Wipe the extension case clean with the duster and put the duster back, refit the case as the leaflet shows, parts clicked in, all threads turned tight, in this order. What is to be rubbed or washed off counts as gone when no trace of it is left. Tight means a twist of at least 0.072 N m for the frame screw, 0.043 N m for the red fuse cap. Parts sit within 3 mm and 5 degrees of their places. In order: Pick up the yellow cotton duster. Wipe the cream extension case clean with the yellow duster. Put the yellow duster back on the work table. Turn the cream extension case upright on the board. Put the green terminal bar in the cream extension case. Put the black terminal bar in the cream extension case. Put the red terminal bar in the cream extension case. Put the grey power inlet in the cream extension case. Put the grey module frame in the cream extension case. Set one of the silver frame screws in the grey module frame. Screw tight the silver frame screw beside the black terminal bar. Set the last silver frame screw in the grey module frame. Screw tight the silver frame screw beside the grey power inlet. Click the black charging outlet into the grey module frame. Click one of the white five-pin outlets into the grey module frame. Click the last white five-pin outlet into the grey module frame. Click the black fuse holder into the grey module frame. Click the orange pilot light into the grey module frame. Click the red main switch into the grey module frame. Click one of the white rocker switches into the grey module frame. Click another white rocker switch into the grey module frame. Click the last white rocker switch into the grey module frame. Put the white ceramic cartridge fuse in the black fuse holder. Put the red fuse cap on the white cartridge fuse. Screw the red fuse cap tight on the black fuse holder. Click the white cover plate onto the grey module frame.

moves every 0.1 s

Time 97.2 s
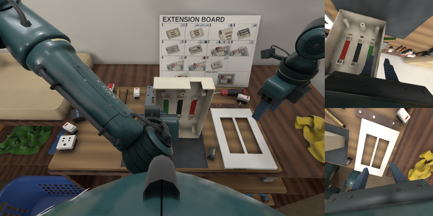C549 R570586320500600500586500550060e623537268 L491587321500557582400500501030e436516307 E500549

L500511515
L500509512
L500505507
hold
hold
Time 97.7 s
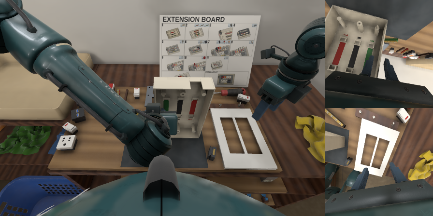C549 R570587320500600500586500550060e623537268 L491591326501557582400500501030e435518307 E500549

L500500500500500499470
hold
L500500500500500500500
hold
hold
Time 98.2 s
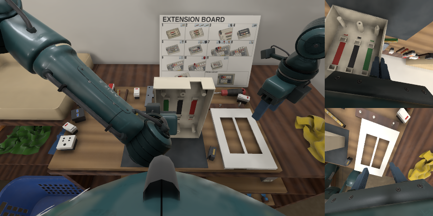C549 R570587320500600500586500550060e623537268 L491591326501557582400500501003e434518307 E500549

hold
hold
hold
L500491500
L500483500
L498482497498498497500
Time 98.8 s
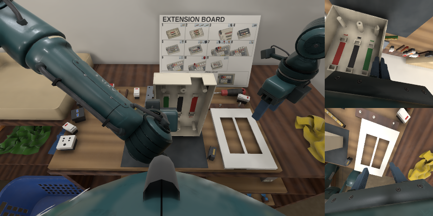C549 R570587320500600500586500550060e623537268 L491586326501558582400500501003e433515307 E500549

L497487493496495495500
L497494492493492492500
L498499491490490490500
L499503490489489489500
L499503490489489489500
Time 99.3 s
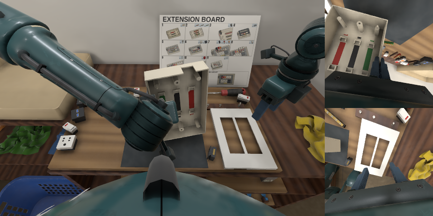C549 R570586320500600500586500550060e623537268 L490585321498570571402514484003e427516306 E500549

L500503490490489488500
L500502489490489488500
L500502488489489489500
L501501489489489489500
L502501490489489489500
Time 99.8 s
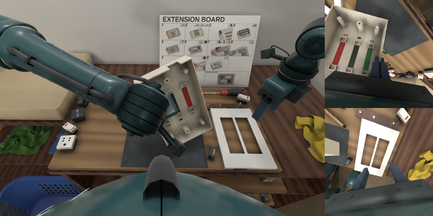C549 R570587320500600500586500550060e623537268 L490586315501583556412527460003e421521306 E500549

L502501489489489489500
L502501489490489489500e488507498
L503501489490489489500e488507498
L504501489489489488500e488509497
L504502490489489488500
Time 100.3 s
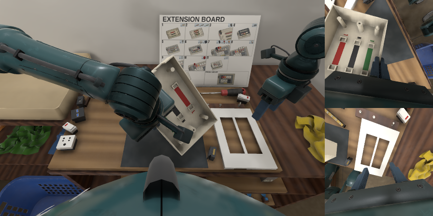C549 R570586320500600500586500550060e623536268 L492587310509592539429533438003e415525305 E500549

L503503490489489489500
L502505489489489489500
L503508489490489489500
L503510490490489489500
L504510491489489489500
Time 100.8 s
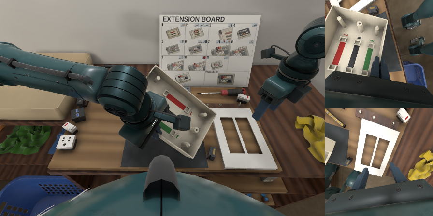C549 R570586320500600500586500550060e623536268 L493591304521595524450531419003e408533303 E500549

L505510491489489489500
L505510492490489489500
L505509492490490489500
L504508493490489489500
L505508493489489489500
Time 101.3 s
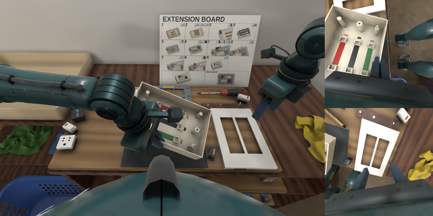C549 R570586320500600500586500550060e623536268 L495597300536592511473522406003e401543299 E500549

L505508494489489489500
L504508494489489489500
L504507495490489489500
L505507496490489489500
L504508497491491490500
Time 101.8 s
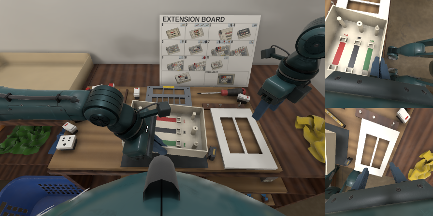C549 R570586320500600500586500550060e623536268 L498601298553585502495505400003e395552293 E500549

L503511497493493492500
L501516498496496496500
L500520499499498499500
L500519500
L500516500e501505499
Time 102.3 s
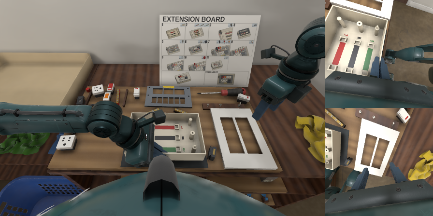C549 R570586320500600500586500550060e623536268 L498610297557582500500500400003e393559289 E500549

L500510500
hold
hold
hold
L500500500
L500502500
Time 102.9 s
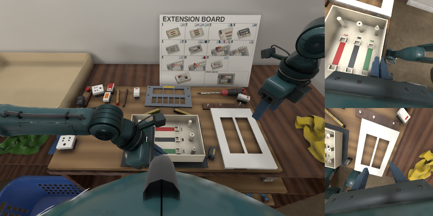C549 R570586320500600500586500550060e623536268 L498612297557582500500500400003e393559289 E500549

L500505500
L500506500
L500505500
L500505500
L500505500
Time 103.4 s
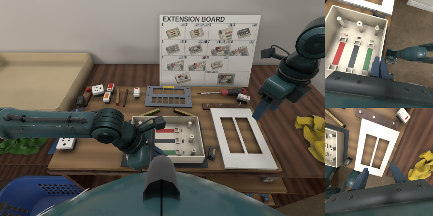C549 R570586320500600500586500550060e623536268 L499615297558582501500501400003e393561289 E500549

L499506500
L500500500500500500500
hold
hold
hold
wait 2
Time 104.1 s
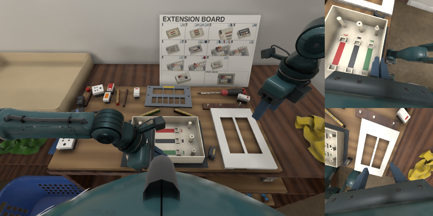C549 R570586320500600500586500550060e623537268 L499615297558582501500501400003e393561289 E500549

L499500500499500500517
hold
hold
hold
L500499500
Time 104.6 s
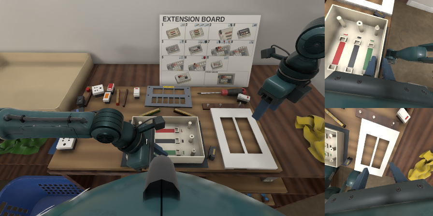C549 R570586320500600500586500550060e623536268 L498615297558582500500500400020e393561289 E500549

L500494500
L500488500
L500482500
L500480500
L500479502
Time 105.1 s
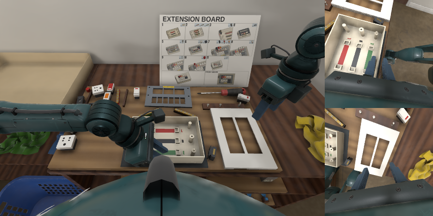C549 R570586320500600500586500550060e623536268 L498607297558582500500500400020e392558289 E500549

L498481506500499502506
L494485520498495508500
L490489534497491513500
L487495545496488517500
L485500550495486519500e522480519
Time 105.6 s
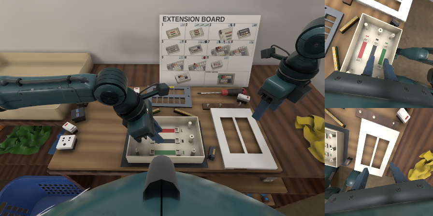C549 R570586320500600500586500550060e623536268 L494601313541591503514497401026e397550295 E500549

L484502552495486519500e526481519
L483502553496486519500e529483518
L483502552496486520500e534485518
L484503550496486519500
L487512541496489516500
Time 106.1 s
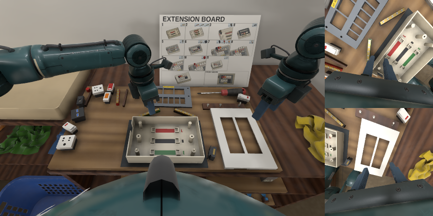C549 R570586320500600500586500550060e623536268 L485602339508600500540497408026e412541304 E500549

L490520530498492512500
L494522516499496506500
L498518506500498502500
L500510501
hold
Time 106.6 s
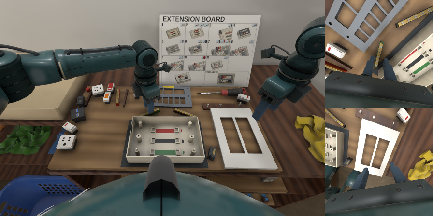C549 R570586320500600500586500550060e623536268 L483610345499600499545499411026e420544307 E500549

hold
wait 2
L500506500501500500500
L500512501
L500515501501500500500
L500514501
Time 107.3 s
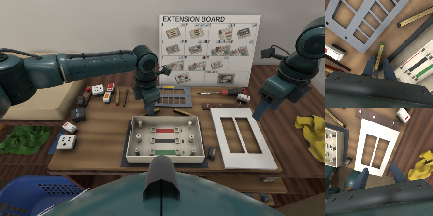C549 R570586320500600500586500550060e623536268 L483614345499600500545500411026e421547306 E500549

L500513500
L500511500
L500506500
hold
hold
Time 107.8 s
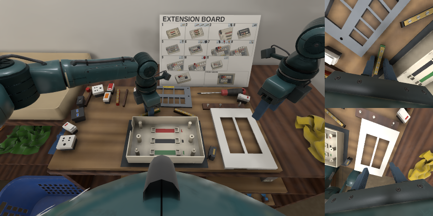C549 R570586320500600500586500550060e623536268 L483619345499600500545500411026e421549306 E500549

L500500500500500499474
hold
hold
hold
hold
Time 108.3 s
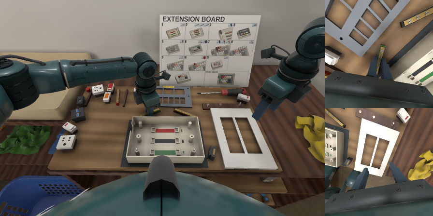C549 R570586320500600500586500550060e623536268 L483619345500600500545500411011e421549306 E500549

hold
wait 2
L500491500
L500481500e499488502
L500468499e496479502
L502462495500501501500e496480501
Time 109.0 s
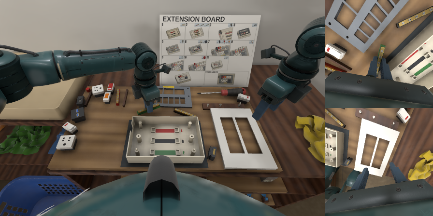C549 R570586320500600500586500550060e623536268 L483609345500600501545500411011e420544306 E500549

L508467481500506501500e496485500
L515478464500512500500e497489500
L519490454500515500500e498492500
L520496451499516500500
L521500450499516500500
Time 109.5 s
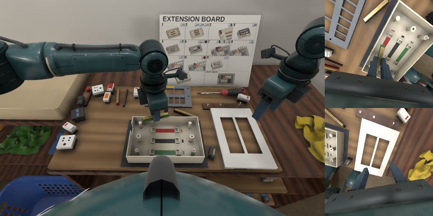C549 R570586320500600500586500550060e623536268 L492601325500600501524501403011e419539307 E500549

L521500450500516500500
L520503453500516500500
L517507459499515500500
L512517472499509500500
L506524485
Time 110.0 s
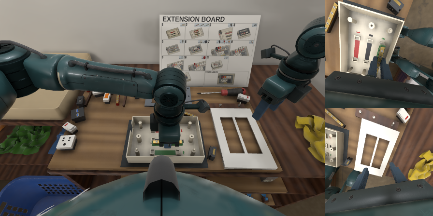C549 R570586320500600500586500550060e623536268 L500606305500600500501500400011e426542308 E500549

L502524495500501500500
L501519499
L501510500
L500504500
hold
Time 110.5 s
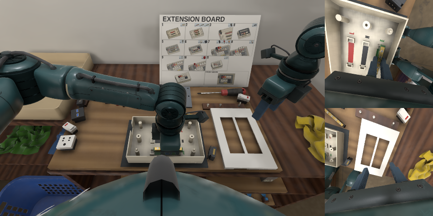C549 R570586320500600500586500550060e623536268 L501613304500600500501500400011e427547308 E500549

hold
hold
L496499502
L492499503500500499500
L493500502
hold
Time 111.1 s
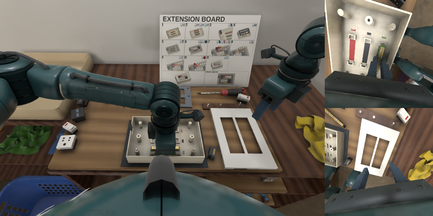C549 R570586320500600500586500550060e624536268 L498613305501600500501500400011e424546307 E500549

hold
hold
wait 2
L500502500500501500500e501496501
L500504500e502499500
L500505500501501500500e502501500
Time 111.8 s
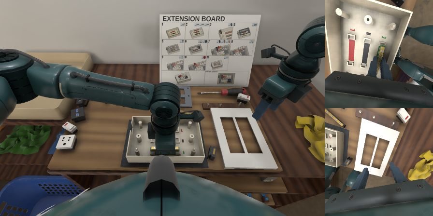C549 R570586320500600500586500550060e623536268 L498614305501600500500500400011e424546307 E500549

L500506500
L500507500
L500506500
L500506500
L501506500
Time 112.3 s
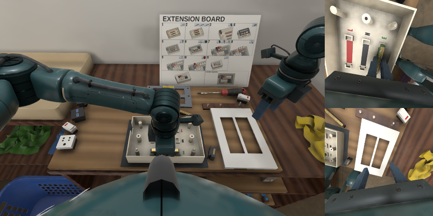C549 R570586320500600500586500550060e623536268 L498617305501600501499501400011e425547307 E500549

L501506500
L500500500
hold
hold
hold
hold
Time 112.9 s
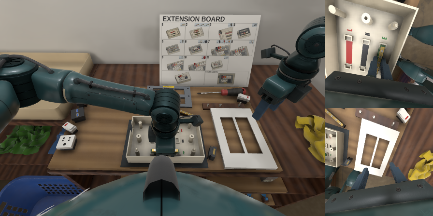C549 R570586320500600500586500550060e623536268 L498617305501600501499501400011e425548307 E500549

hold
L500500500500500500510
L500500500500500500507
hold
L500494500
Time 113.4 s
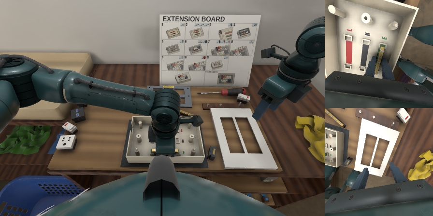C549 R570586320500600500586500550060e623536268 L498617305500600501499501400018e425548307 E500549

L500485500500500500508
L502472504
L504463508500501500500
L511468521499506500500
L518482537499512500500
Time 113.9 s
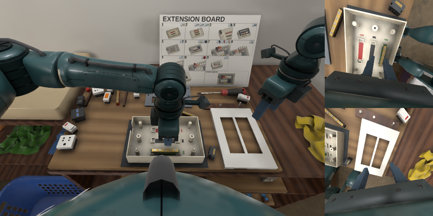C549 R570586320500600500586500550060e623536268 L502603311501600501494501400026e426541308 E500549

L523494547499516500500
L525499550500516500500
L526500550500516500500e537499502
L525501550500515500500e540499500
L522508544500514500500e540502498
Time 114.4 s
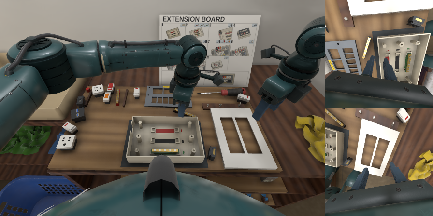C549 R570586320500600500586500550060e623537268 L514602337500600499467499406026e443541309 E500549

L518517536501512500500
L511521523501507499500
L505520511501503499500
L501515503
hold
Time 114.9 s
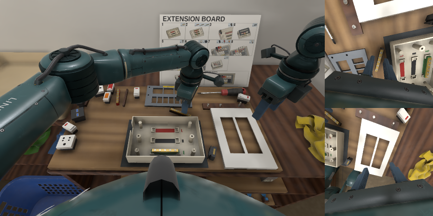C549 R570586320500600500586500550060e623536268 L518610345500600499458499409026e454545308 E500549

hold
hold
hold
L499492501
L496483501
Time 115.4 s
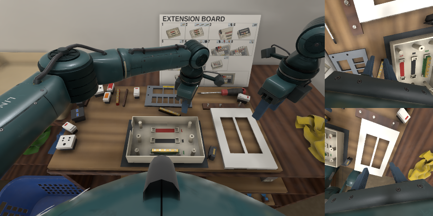C549 R570586320500600500586500550060e623536268 L517608345500600500458500409026e453545308 E500549

L485478501
L473482501500499500500
L468498502
L471514502500499500500
L482521501
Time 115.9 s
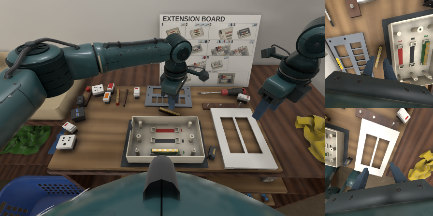C549 R570586320500600500586500550060e623536268 L505607346500600500459500409026e441543309 E500549

L493518500
L499510500e501500500
Le501498500
hold
hold
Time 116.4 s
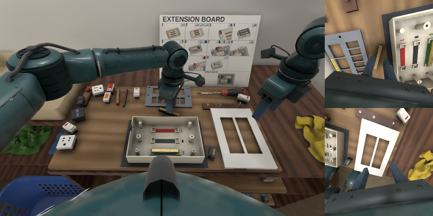C549 R570586320500600500586500550060e623536268 L504611346500600500459500409026e439545309 E500549

hold
L499506502501500501500
L498512503501501501500
L498515502
L499515502
L499513501
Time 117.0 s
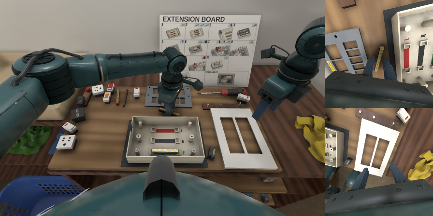C549 R570586320500600500586500550060e623537268 L503616347499600500458500409026e440548309 E500549

L500511500
L500506500
hold
hold
L500500500500500500474
